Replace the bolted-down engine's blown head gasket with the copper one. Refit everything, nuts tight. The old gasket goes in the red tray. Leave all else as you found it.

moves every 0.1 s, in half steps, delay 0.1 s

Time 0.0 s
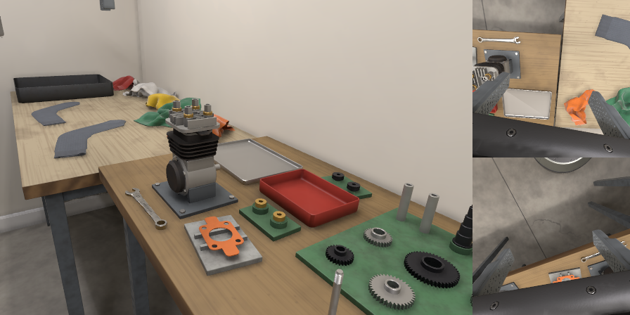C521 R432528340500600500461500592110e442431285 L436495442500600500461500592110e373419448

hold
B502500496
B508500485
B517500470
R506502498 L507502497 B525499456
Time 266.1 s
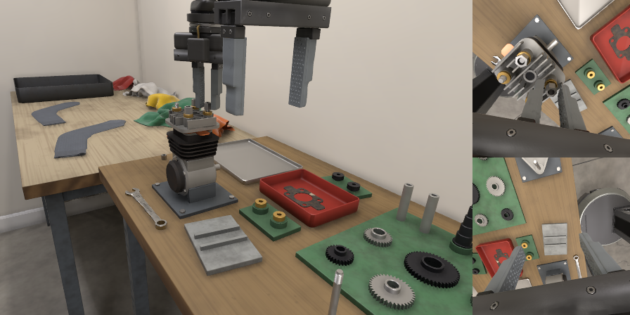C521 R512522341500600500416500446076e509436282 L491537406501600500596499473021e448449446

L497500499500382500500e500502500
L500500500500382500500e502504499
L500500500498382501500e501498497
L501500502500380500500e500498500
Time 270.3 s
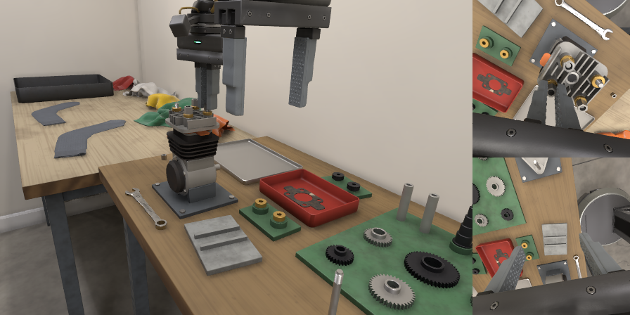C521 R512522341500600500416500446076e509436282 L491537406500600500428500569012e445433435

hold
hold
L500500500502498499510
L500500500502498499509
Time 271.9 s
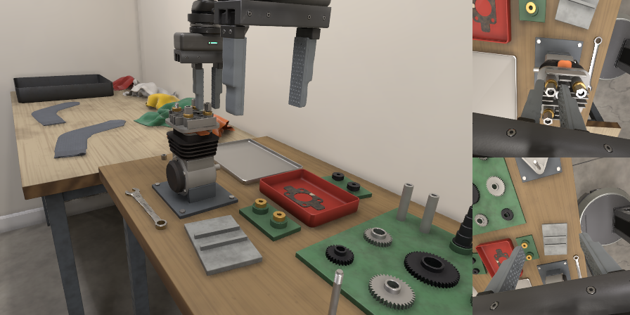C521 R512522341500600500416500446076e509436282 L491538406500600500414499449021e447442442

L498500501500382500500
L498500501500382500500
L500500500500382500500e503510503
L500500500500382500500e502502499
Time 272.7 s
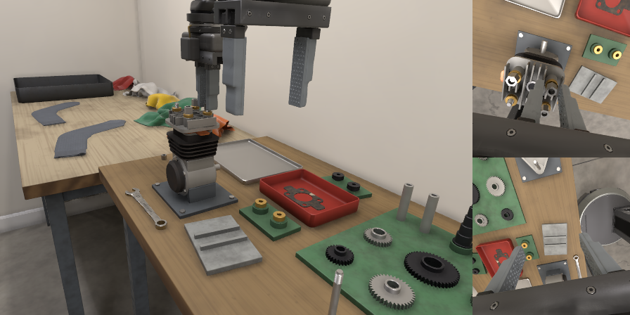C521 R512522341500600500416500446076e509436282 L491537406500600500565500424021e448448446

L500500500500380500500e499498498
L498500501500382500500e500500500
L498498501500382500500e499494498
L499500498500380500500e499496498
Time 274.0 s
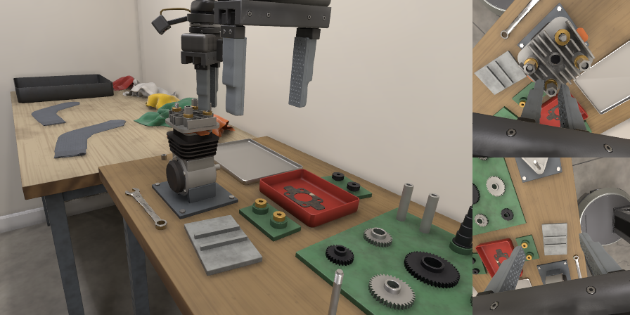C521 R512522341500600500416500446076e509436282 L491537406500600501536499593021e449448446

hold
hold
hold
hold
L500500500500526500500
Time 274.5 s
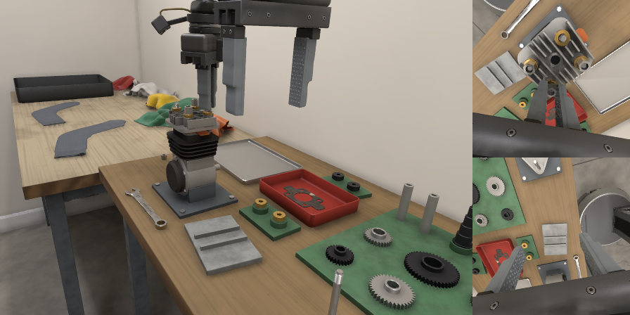C521 R512522341500600500416500446076e509436282 L491538406500600501536499593012e449448446

L500500500500572500500
L500500500500606500500e493474490
L499500498500616500500
L499500498500620500500
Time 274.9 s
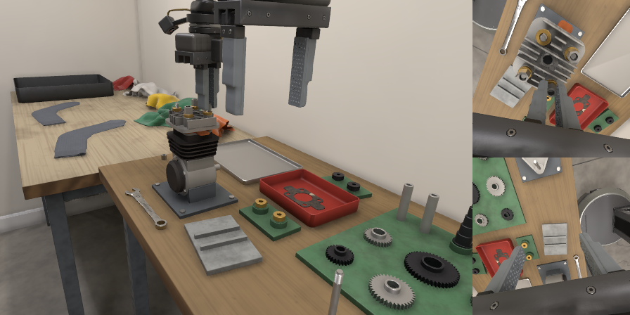C521 R512522341500600500416500446076e509436282 L491538406500600500572500569012e448446445

L499500498500618500500e493470483
L499500498500620500500
L499500498500620500500
L499500498500620500500e493474477
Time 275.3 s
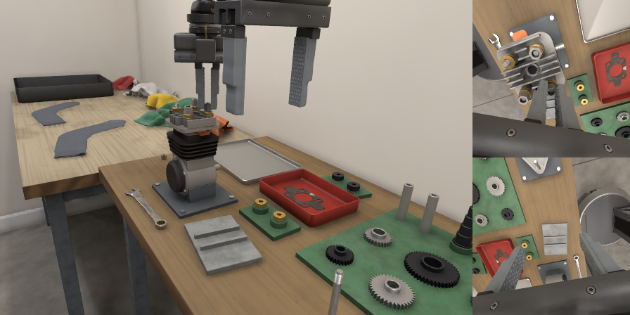C521 R512522341500600500416500446076e509436282 L491538406501600500599499489012e447440441

L497500499500618500500e495482483
L497500499500618500500e499492492
L497500499500620500500e502500499
L497500499500618500500e502502499
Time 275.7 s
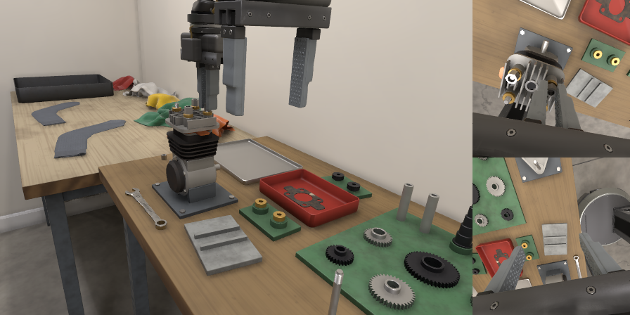C521 R513522341500600500416500446076e509436282 L491538406500600500555500417012e445436438

L497500499500618500500e499500498
L497500499500618500500e500502500
L497500499500618500500e502504504
L497500499500620500500e503504501
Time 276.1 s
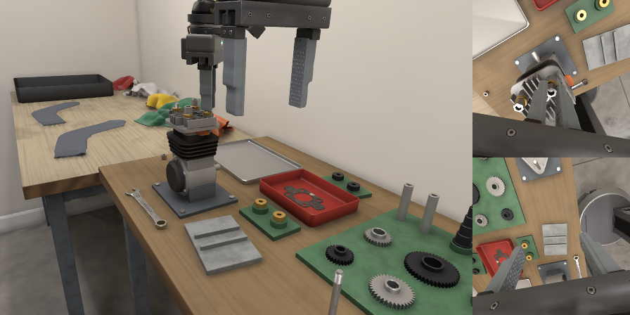C521 R512522341500600500416500446076e509436282 L491538406500600500472500404012e445436438

L498500501500618500500e502502499
L498500501500618500500e500500500
L498500501500618500500e500500500
L498500501500616500500e500502500
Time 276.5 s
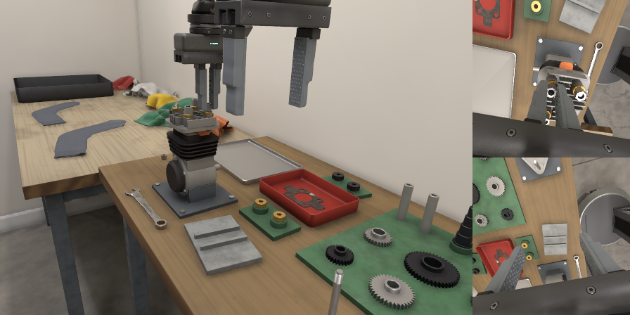C521 R512522341500600500416500446076e509436282 L491538406500600500408500460012e446436438

L498500501500618500500e501504502
L498500501500620500500
L498500501500618500500e496486486
L498500501502592499500
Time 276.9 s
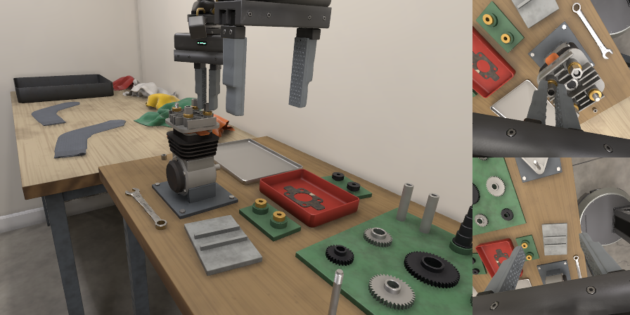C521 R512522341500600500416500446076e509436282 L491538406500600500410500544012e445436437

L498500501502548499500
hold
hold
L500500500500500500510
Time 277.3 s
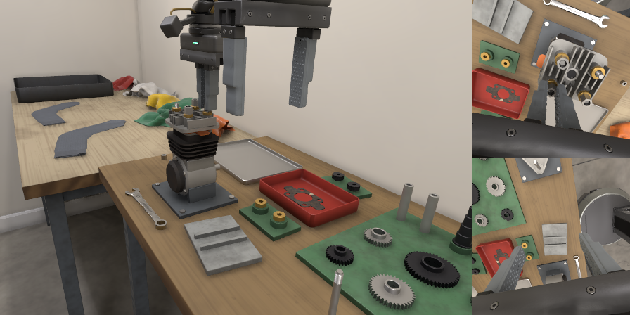C521 R512522341500600500416500446076e509436282 L491538406500600500436500577012e445434435

L500500500500500500509
hold
hold
L500498500500490500500
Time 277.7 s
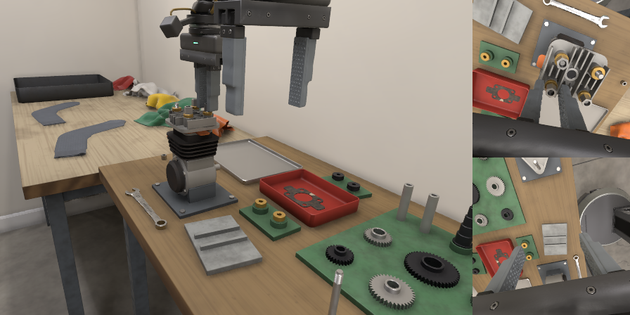C521 R512522341500600500416500446076e509436282 L491538406500600500436500577021e445434435

L500498500500450500500
L500500500500408500500
L498502501500388500500
L499500503500382500500
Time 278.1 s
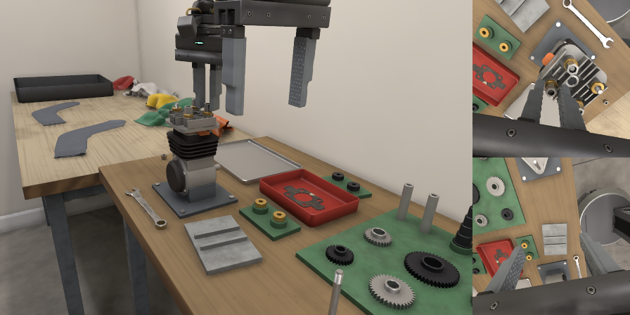C521 R512522341500600500416500446076e509436282 L491538406500600500409500542021e446436437

L501500502500380500500
L499500498500380500500
L499500498500382500500
L500500500500382500500
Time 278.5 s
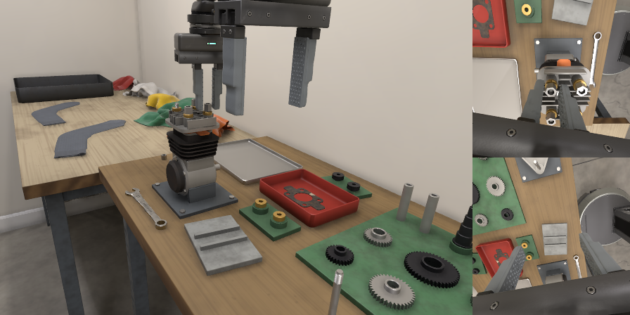C521 R512522341500600500416500446076e509436282 L491538406500600500410500457021e447442442

L500500500500382500500
L500500500500380500500
L500500500500382500500e503514507
L498500501500380500500e501502502
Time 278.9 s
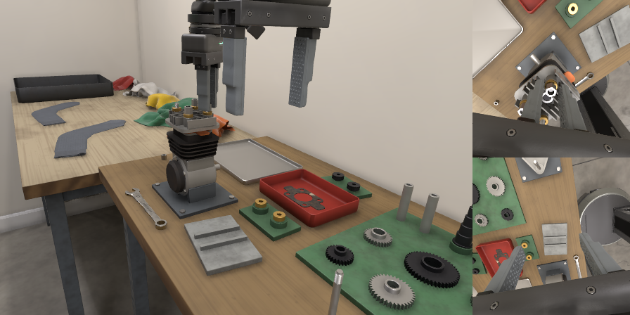C521 R512522341500600500416500446076e509436282 L491538406500600499485499401021e448449446

L500498500502380499500e499494498
L500500500500382500500e500502500
L500500500500380500500e500500500
L498500501500382500500e501504502
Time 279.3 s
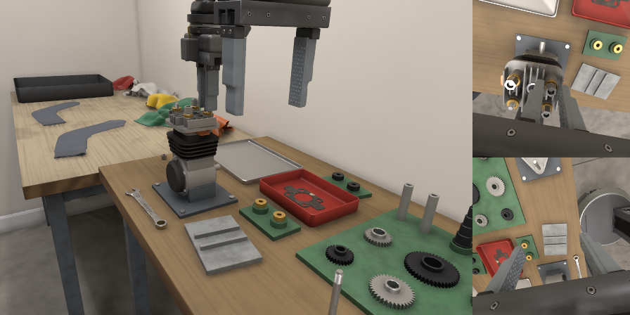C521 R512522341500600500416500446076e509436282 L491538406500600499558500419021e448448446

L500498500500382500500e499496498
L500500500500380500500
L499498498500380500500e499496498
L497500499500380500500e499496498
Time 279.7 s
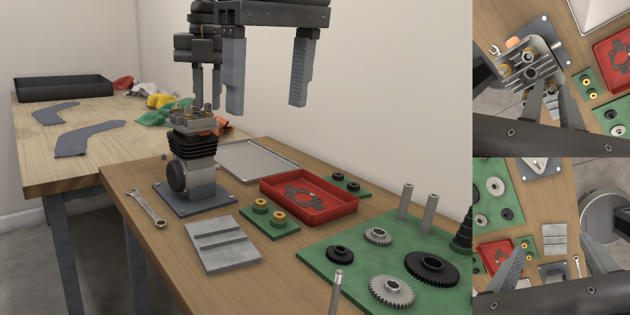C521 R512522341500600500416500446076e509436282 L491538406500600500600499492021e448449446

L498500501500380500500e499496498
L500500500500382500500e499498498
L501500502500382500500e501500497
L500500500500390500500e502502499
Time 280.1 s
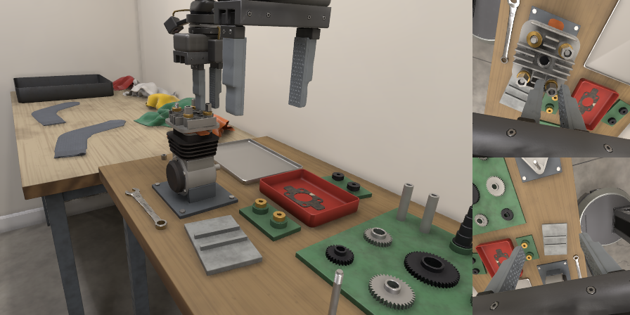C521 R512522341500600500416500446076e509436282 L491538406501600500570499571021e448448446

L500500500500428500500
hold
hold
hold
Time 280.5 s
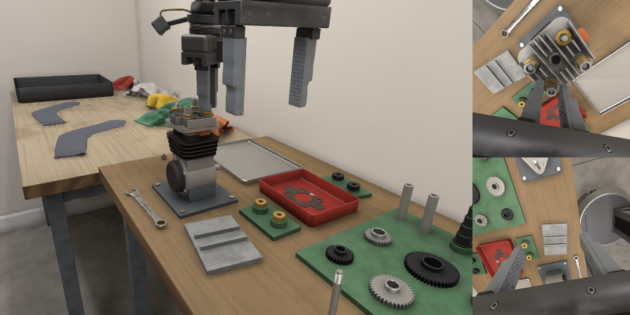C521 R512522341500600500416500446076e509436282 L491538406500600501534499594021e449449446

L498500501500500500479
hold
hold
hold
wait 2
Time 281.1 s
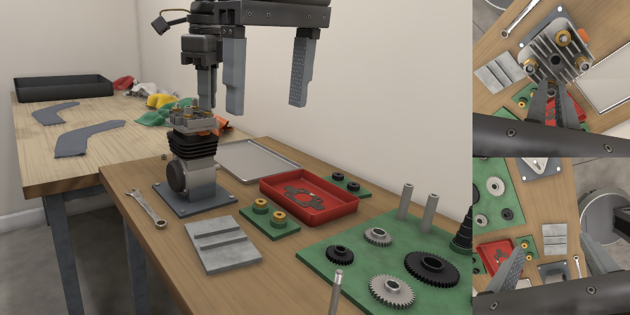C521 R512522341500600500416500446076e509436282 L491538406500600501534499594012e449449446

L500500500500526500500
L500500500500572500500e495480493
L500500500500606500500
L499500498500618500500
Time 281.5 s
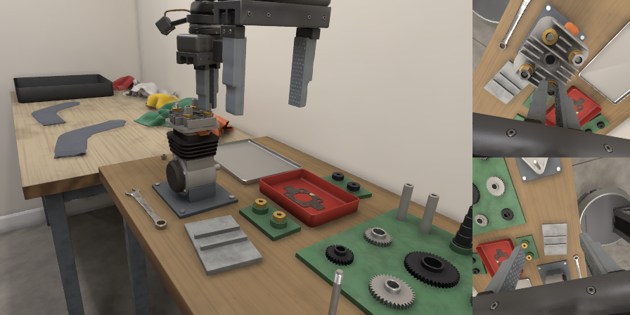C521 R512522341500600500416500446076e509436282 L491538406500600500564500577012e448447445

L499500498500620500500e493472483
L499500498500618500500
L499500498500620500500
L499500498500620500500e493472479
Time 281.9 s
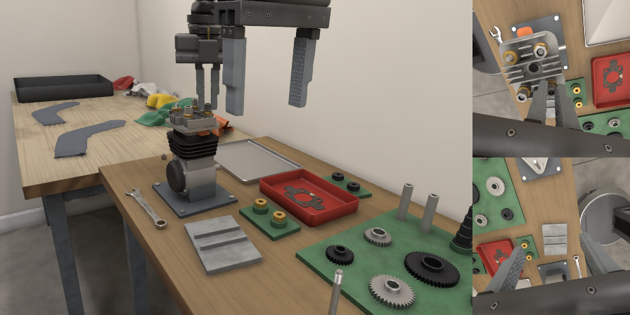C521 R512522341500600500416500446076e509436282 L491538406500600500600500501012e447441442

L499500498500618500500
L497500499500618500500e496482484
L497500499500620500500e499492492
L497500499500620500500e501498497
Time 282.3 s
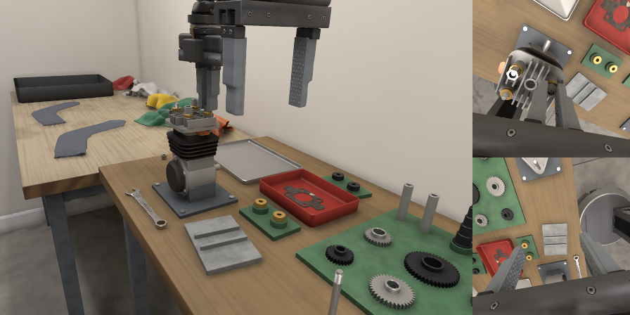C521 R513522341500600500416500446076e509436282 L491538406500600500565500424012e446437439

L497500499500620500500e501502502
L497500499500618500500e499500498
L497500499500618500500e500500500
L497500499500618500500e502504504
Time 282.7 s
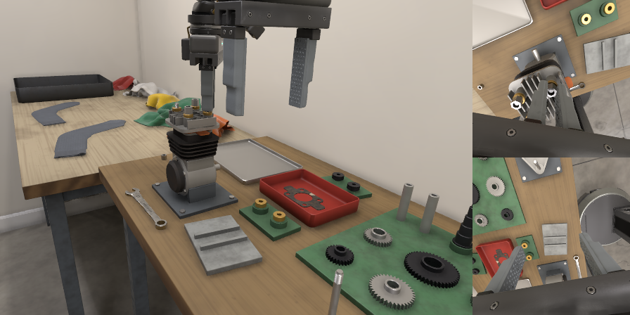C521 R512522341500600500416500446076e509436282 L491538406500600500483500401012e446436438

L497500499500618500500e501502502
L498500501500618500500e500500500
L498500501500618500500e502504504
L498500501500618500500
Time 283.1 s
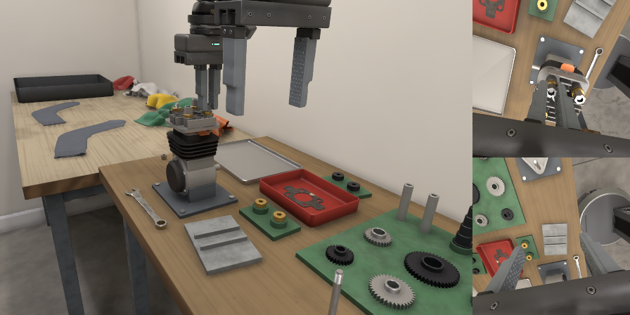C521 R512522341500600500416500446076e509436282 L491538406500600500414500450012e446436438

L498500501500618500500e499498498
L498500501500620500500e502506504
L498500501500620500500
L498500501500620500500
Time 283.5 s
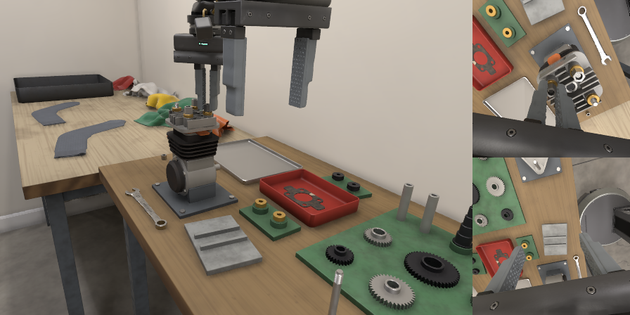C521 R512522341500600500416500446076e509436282 L491538406500600500406500533012e446436438

L498500501500594500500
L498500501500546500500
hold
hold
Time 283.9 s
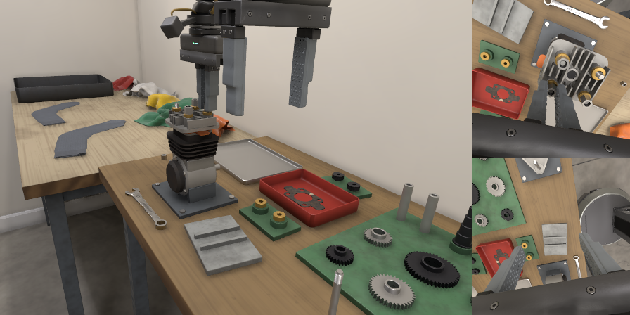C521 R512522341500600500416500446076e509436282 L491538406500600500436500577012e445434435

L500500500500500500500
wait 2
L500500500500500500510
L500500500500500500509
hold
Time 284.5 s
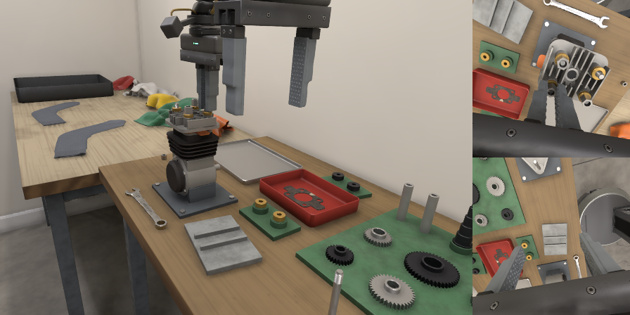C521 R512522341500600500416500446076e509436282 L491538406500600500436500577013e445434435

hold
L498498501500474500500
L498498501500430500500
L500500500500398500500
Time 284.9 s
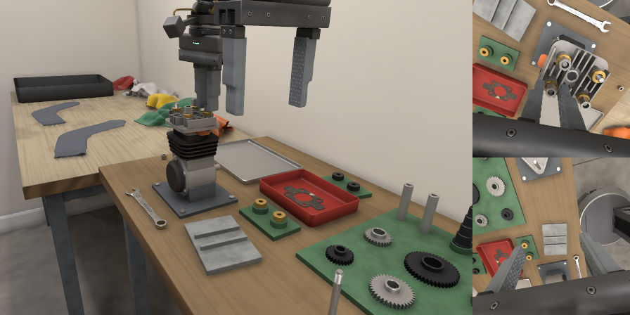C521 R512522341500600500416500446076e509436282 L491538406500600500426500567021e445434436

L500502500500388500500
L500500500500388500500
L500500500500386500500
L500500500500384500500
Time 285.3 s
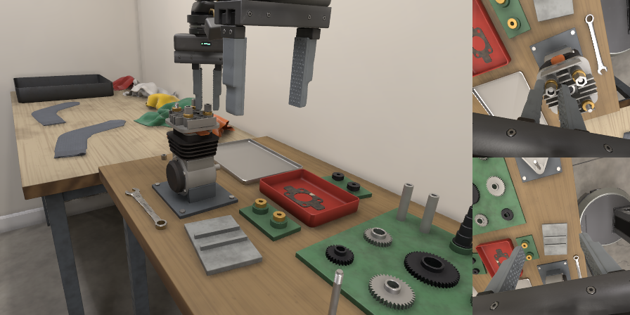C521 R512522341500600500416500446076e509436282 L491538406500600500400500493021e446439440

L500500500500384500500
L498500501500386500500
L498500501500386500500
L500500500500388500500
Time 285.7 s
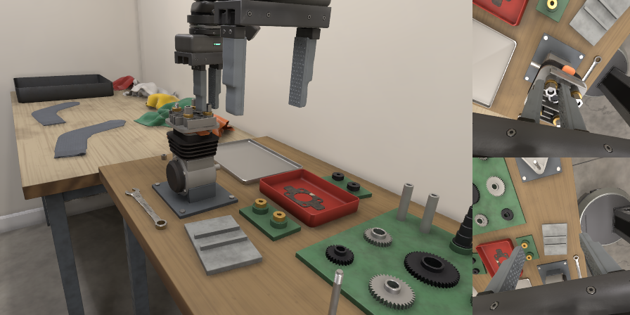C521 R512522341500600500416500446076e509436282 L491538406500600500439500421021e448445444

L500500500500386500500e505518507
L500500500500386500500e501504502
L500498500500386500500e500500500
L499500498500386500500e500502500
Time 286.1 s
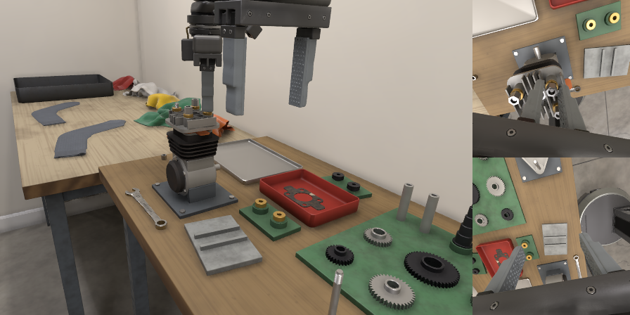C521 R512522341500600500416500446076e509436282 L491538406500600500518500402021e448449446

L499500498500386500500e499496498
L500500500500386500500e500500500
L500498500500384500500e499496498
L500500500500386500500
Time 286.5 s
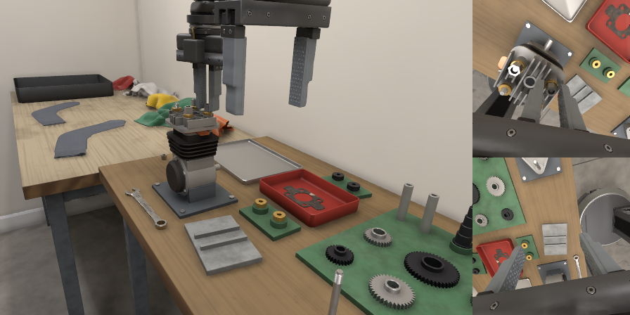C521 R512522341500600500416500446076e509436282 L491538406500600500585500448021e448449446

L500500500500386500500e501500497
L498500501500412500500e499494498
L498500501500456500500
hold
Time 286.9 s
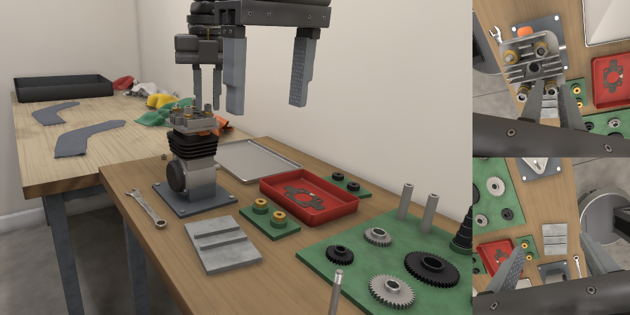C521 R512522341500600500416500446076e509436282 L491538406501600500599499515021e448448446

hold
hold
L500498500500500500479
hold
hold
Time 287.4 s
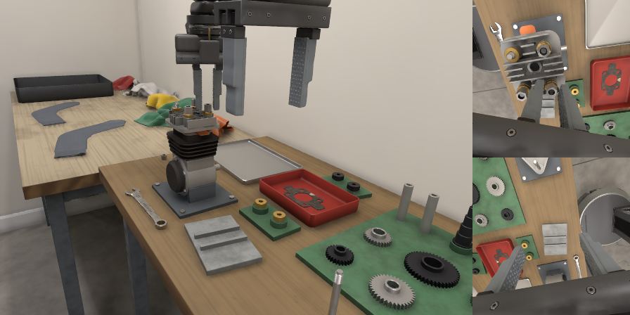C521 R512522341500600500416500446076e509436282 L491538406501600500598500517021e448449446

hold
hold
hold
L498500501500526500500
L498500501500572500500
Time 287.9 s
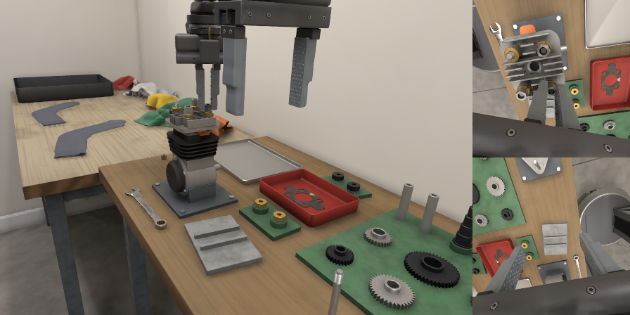C521 R512522341500600500416500446076e509436282 L491538406501600500599499517012e449448446

L498500501500604500500e495474487
L498500501500614500500
L498500501500616500500
L498500501500616500500
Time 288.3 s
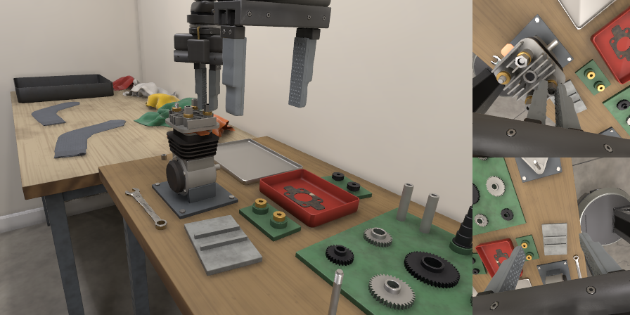C521 R512522341500600500416500446076e509436282 L491538406500600499589499454012e447444444

L498500501500614500500e494472476
L500500500500616500500
L500500500502618499500
L498500501502616499500e497484484
